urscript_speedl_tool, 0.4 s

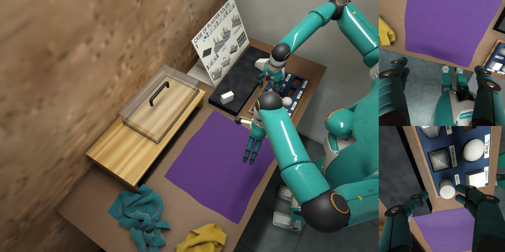R 342 984 784, 0 100 0, 72 0 -69, 53, tips 0 -36 146, 12 34 146, -12 35 147. L 201 824 419, 0 100 0, 35 0 94, 126, tips 0 75 145, 12 -74 147, -12 -74 147. Base. Camera 1121, -3 86 51, 100 4 0

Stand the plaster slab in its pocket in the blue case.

speedl(in_tool([-0.121, -0.133, 0.000, 0.00, -0.01, 0.31]), a=5) # right
rq_move(146) # right
set_thumb([0.000, 0.000, 0.000]) # right
set_index([0.000, 0.000, 0.000]) # right
set_middle([0.000, 0.000, 0.000]) # right
speedl(in_tool([0.000, 0.000, 0.000, 0.00, 0.00, 0.00]), a=5) # left
rq_move(0) # left
set_thumb([0.000, 0.000, 0.000]) # left
set_index([0.000, 0.000, 0.000]) # left
set_middle([0.000, 0.000, 0.000]) # left
set_base([0.000, 0.000, 0.000])
